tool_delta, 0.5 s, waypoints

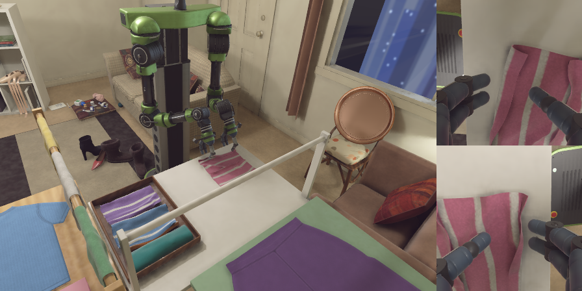R -16 947 1195, 0 100 0, -57 0 82, 43, tips 0 -30 145, 12 30 146, -12 30 146. L 108 949 1280, 1 100 0, 61 -1 -79, 45, tips 0 32 145, 12 -30 147, -12 -30 146. Base. Camera 1004, 3 59 80, 100 -5 0

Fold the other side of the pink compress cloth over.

R494517518498499500492t500505499i500496500m500496500 L504494517501500500501t500500500i500500500m500499500 B500500500
